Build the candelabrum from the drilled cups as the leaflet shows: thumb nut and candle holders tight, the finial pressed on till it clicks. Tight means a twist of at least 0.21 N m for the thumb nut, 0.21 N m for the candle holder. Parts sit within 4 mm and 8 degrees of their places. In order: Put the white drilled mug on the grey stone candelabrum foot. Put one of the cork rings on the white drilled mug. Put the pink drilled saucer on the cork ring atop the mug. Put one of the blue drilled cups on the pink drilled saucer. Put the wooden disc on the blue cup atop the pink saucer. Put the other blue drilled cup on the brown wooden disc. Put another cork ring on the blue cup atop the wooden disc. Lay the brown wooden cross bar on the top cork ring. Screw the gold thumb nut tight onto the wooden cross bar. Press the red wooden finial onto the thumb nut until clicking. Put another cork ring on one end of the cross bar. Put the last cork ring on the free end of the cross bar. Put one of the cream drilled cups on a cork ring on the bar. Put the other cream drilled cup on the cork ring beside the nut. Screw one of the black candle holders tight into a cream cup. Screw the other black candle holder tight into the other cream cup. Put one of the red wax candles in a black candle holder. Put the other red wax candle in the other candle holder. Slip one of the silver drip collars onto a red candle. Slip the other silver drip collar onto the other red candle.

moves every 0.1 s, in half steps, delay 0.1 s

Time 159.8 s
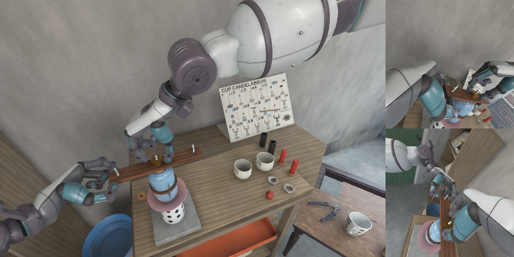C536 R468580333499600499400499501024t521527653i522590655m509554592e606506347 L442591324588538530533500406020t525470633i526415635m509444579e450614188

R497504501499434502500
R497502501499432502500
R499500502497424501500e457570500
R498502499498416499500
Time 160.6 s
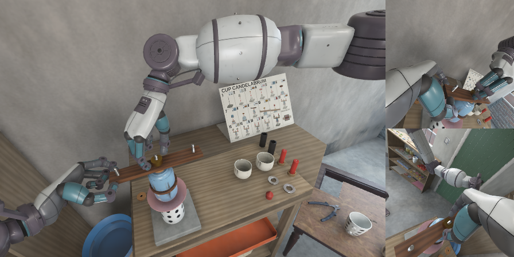C536 R468580333497600498458497409024t521527653i522590655m509554593e582529344 L442591324588538530533500405020t525470633i526415635m509444579e450614188

R496500498501390498500e373494441
R497502496502392496500
R497498496504420497500
R499498497504462497500
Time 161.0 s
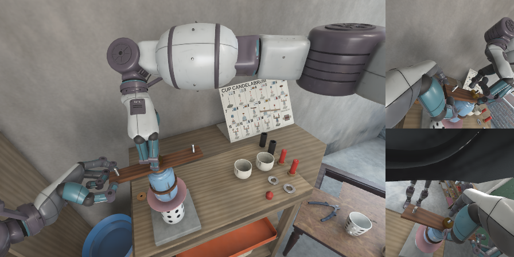C536 R468580333497600496531497405024t521527653i522590655m509554593e561529334 L442591324588538530533500405020t525470633i526415635m509444579e450614188

hold
R504500502502500496500
hold
R498500499
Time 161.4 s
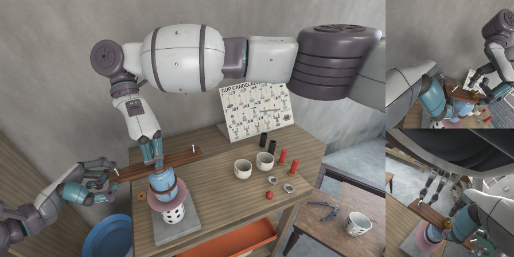C536 R468580333499600497539498408024t521527653i522590655m509554593e559529333 L442591324588538530533500405020t525470633i526415635m509444579e450614188

Rt501503500i500498500
R504502502t500505500i500496500
R505504503i500496500
R504504502t500504500i500496500
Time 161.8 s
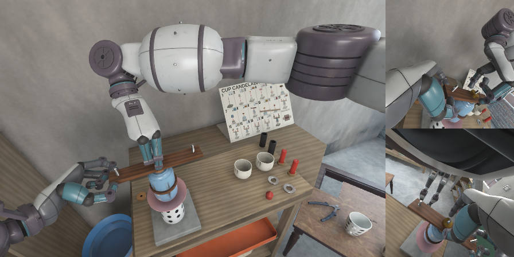C536 R468580333499600497539498408021t521529653i523588655m509554593e559529333 L442591324588538530533500405020t525470633i526415635m509444579e450614188

R500502500500502500500t500504500i500496500
Rt500504500i500496500
R500500500500502500500t500499500i500496500
Ri501496500
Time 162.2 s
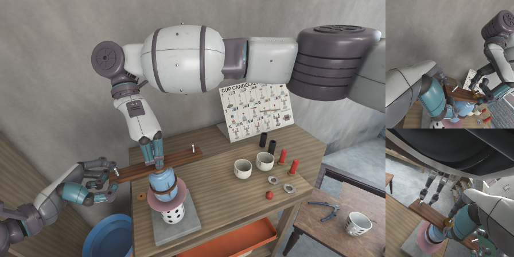C536 R468580333499600497538498408015t521533653i523583655m509554593e560529334 L442591324588538530533500405020t525470633i526415635m509444579e450614188

R501500498500512500500t500501500i500499500e511494506
R502502501500540500500t500506499i500496499m500500499
R501500503500568500500t501510498i501494498m500500496
R504502502498584499500t501511498i501492498e587508546
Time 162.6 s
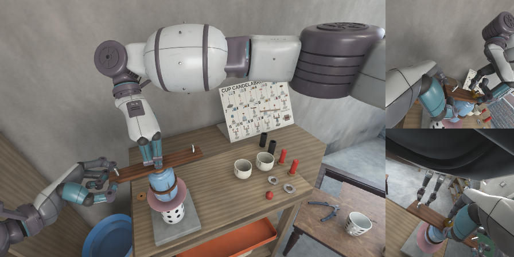C536 R468580333499600498521498402014t520533653i523581655m509554592e567529337 L442591324588537530533500405020t525470633i526415635m509444579e450614188

R504500502498590499500i501492498m500500496
R502500501497590501500t503510498m500500496e606494543
R503500499497590501500t503509498i501491498m500500496
R503500499499590502500m500500496e603480532
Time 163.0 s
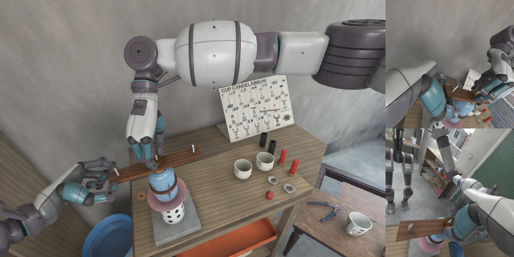C536 R468580333501600499468499405013t520535653i523581654m509554587e581529344 L442591324588538530533500405020t525470633i526415635m509444579e450614188

R503502499498590504500
R503500499498588504500m500500496e586456517
R503500499496584503500
R503500499499578502500t503508498i501491498m500500496e552426500
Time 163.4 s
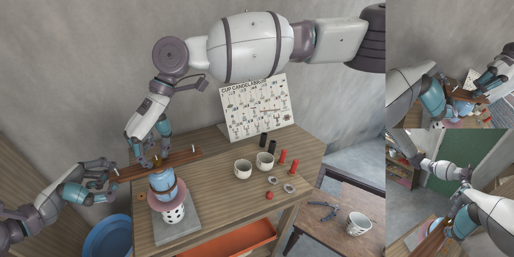C536 R469581334500600498419499442012t520535653i523582655m509555583e599523348 L442591324588538530533500405020t525470633i526415635m509444579e450614188

R503502499499572502500
R503500499500566500500m500501498
R503502499500564500500e507416483
R503502499500562500500
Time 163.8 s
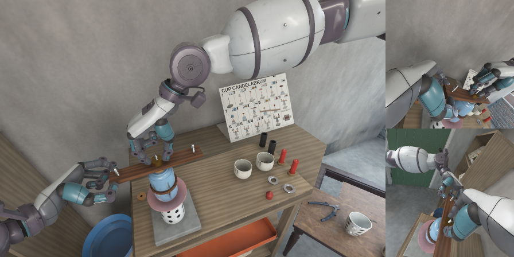C536 R469581334500600497401499490012t521536653i523582655m509555579e606508347 L442591324588537530533500405020t525470633i526415635m509444579e450614188

R502502496500562500500e492462489
R501502498501566498500e492514502
R501502498501570498500e484544509
R500502500501576498500
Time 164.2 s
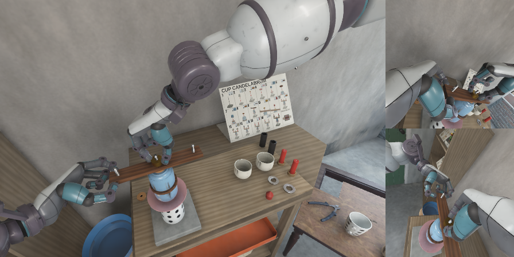C536 R469581334499600496406500533013t521536653i523583655m509555579e605501346 L442591323588537530533500405020t525470633i526415635m509444579e450614188

R501502498501584498500
R499500497502590496500
R499502497503590495500e415480473
R498502499503590495500
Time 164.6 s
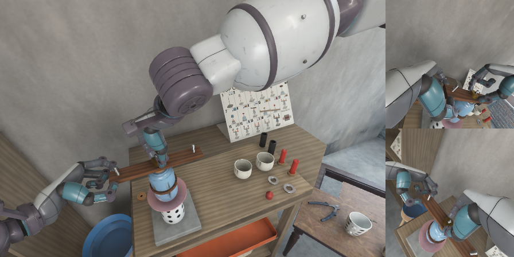C536 R469581334498600496439502579013t522536653i523582655m509555579e596503345 L442591324588538530533500405020t525470633i526415635m509444579e450614188

R500500500502586496500e410486465
R501500498502560496500
hold
hold
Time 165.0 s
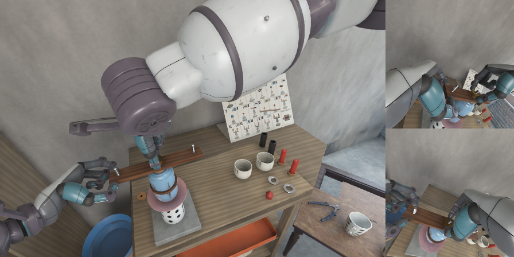C536 R469581334498600497491502600013t522535653i523581655m509555579e580500339 L442591324588537530533500405020t525470633i526415635m509444579e450614188

hold
R500500500t500507499i501493499
R498498499t499503500i500497500
R498496499t499500500i500501500
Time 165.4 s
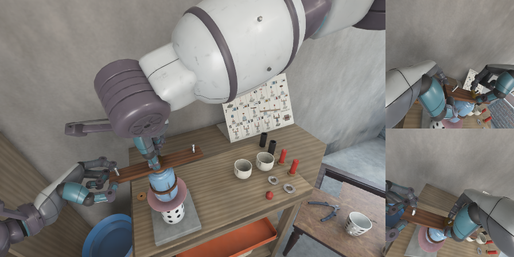C536 R469581334499600498492502600013t522534653i523581655m509555579e579500339 L442591324588538530533500405020t525470633i526415635m509444579e450614188

R498496499500492500500t500499500
R498496499500456500500i500501499
R500498500499420502500t501499500e580504529
R504500502499400502500t501497500i500502500
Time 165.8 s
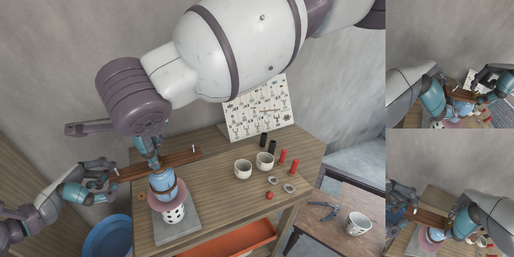C536 R468580333500600498480502598016t522533653i523584655m509555579e582500340 L442591324588537530533500405020t525470633i526415635m509444579e450614188

R504498500500396504500t500494500i499506500m500499503e598522532
R500500500500402504500m500500507e581510523
R499500502498410504500t499496500m500500507e561470505
R497500501498418504500i500501500m500500508e537456495
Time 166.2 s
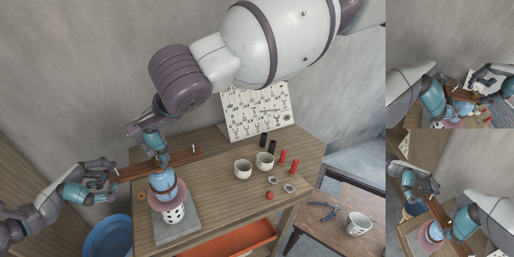C536 R469580333501600499422501563022t522529653i522588654m509555582e599502345 L442591324588538530533500406020t525470633i526415635m509444579e450614188

R497496501497428505500m500500507
R500500500498436504500m500499506e521528511
R503504504496440503500m499500503e515542515
R498498504498440504500m499500502
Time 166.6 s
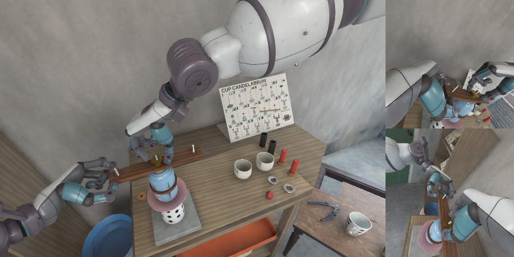C536 R469580333500600499401500515025t522527653i522590654m509555591e605499345 L442591323588538530533500406020t525470633i526415635m509444579e450614188

R496500503497438501500
R497502501497436501500m500500501
R498500499499432502500e476576507
R498502499499424502500
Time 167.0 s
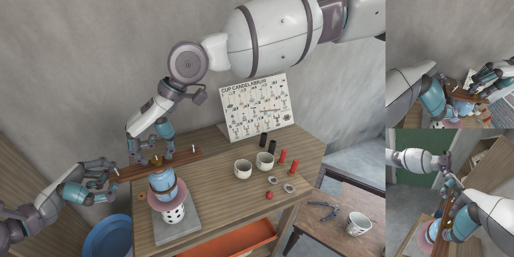C536 R468580334499600498406499467025t522527653i522590654m508554593e603516349 L442591324588538530533500406020t525470633i526415635m509444579e450614188

R498500499500416500500e438562494
R497504501498408499500
R496502500500398500500e394538473
R496500498500392500500
